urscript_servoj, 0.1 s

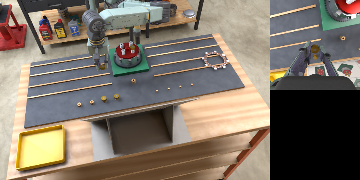R joints -37 108 70 100 67 106 -58, 667 -135 146, -1 0 -100, 19 98 0, 23. Torso joints 564. Base. Camera 1438 -110 926, -60 10 -79, 20 98 -3
servoj([-0.6388, 1.8862, 1.2277, 1.7412, 1.1749, 1.8423, -1.0168])
rq_move(207)
set_torso([0.564])
set_base([0.000, 0.000, 0.0000])

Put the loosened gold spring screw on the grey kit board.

servoj([-0.5093, 1.8562, 1.2958, 1.5918, 1.2724, 1.8275, -0.4848])
rq_move(230)
set_torso([0.562])
